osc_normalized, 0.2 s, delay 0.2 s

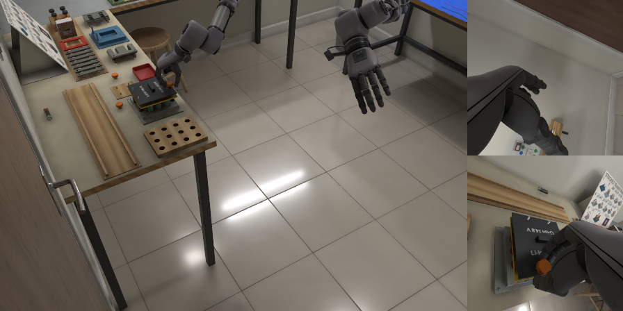R 259 -364 900, -1 0 -100, 20 -98 0, 27, tips 15 25 124, 22 67 126, 5 68 125, -12 43 56, -28 41 51. L 481 333 1119, 34 53 -78, -92 2 -39, 96, tips 15 12 123, 26 -105 124, 5 -106 125, -16 -106 122, -40 -102 103. Base. Camera 1427 305 1778, -68 -25 -69, -32 95 -2

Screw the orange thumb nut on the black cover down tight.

[-0.005, 0.004, 0.005, 0.003, 0.000, 0.626, 0.43, 0.000, 0.000, 0.000, 0.000, 0.000, 0.000, 0.000, 0.000, 0.000, 0.000, -0.010, 0.024, 0.000, 0.006, 0.006, 0.000, 0.000, 0.000, 0.000, 0.000, 0.000, -1.00, 0.000, 0.000, 0.000, 0.000, 0.000, 0.000, 0.000, 0.000, 0.000, 0.000, 0.000, 0.000, 0.000, 0.000, 0.000, 0.000, 0.000, 0.000]
